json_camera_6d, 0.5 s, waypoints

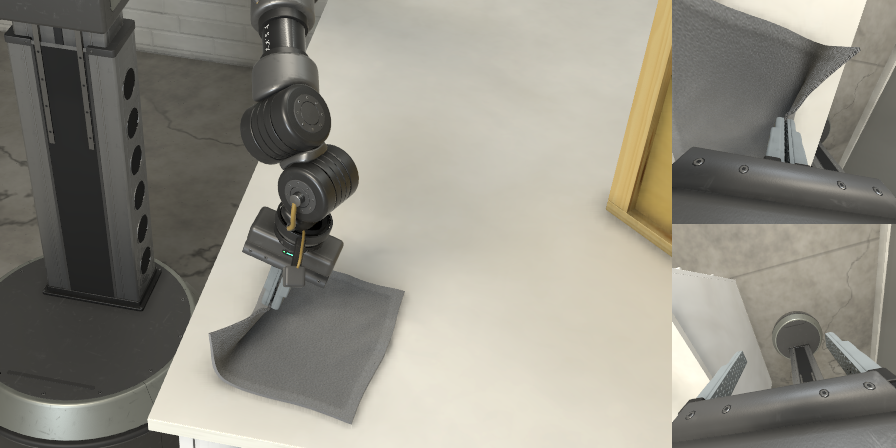R -552 -220 1458, -4 76 64, -98 -16 13, 110. L -80 93 1444, -29 68 68, -91 -41 2, 2. Camera 1986, 4 -76 -64
{"right": {"position": [-0.552, -0.220, 1.458], "rotation": [-0.199, 0.626, -0.754, -0.979, -0.159, 0.127], "gripper": 0.110}, "left": {"position": [-0.080, 0.093, 1.444], "rotation": [-0.293, 0.612, -0.735, -0.912, -0.409, 0.023], "gripper": 0.002}}

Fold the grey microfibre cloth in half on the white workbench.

{"right": {"position": [-0.553, -0.220, 1.458], "rotation": [-0.199, 0.626, -0.754, -0.979, -0.158, 0.127], "gripper": 0.110}, "left": {"position": [-0.073, 0.095, 1.442], "rotation": [-0.292, 0.611, -0.735, -0.914, -0.406, 0.026], "gripper": 0.000}}
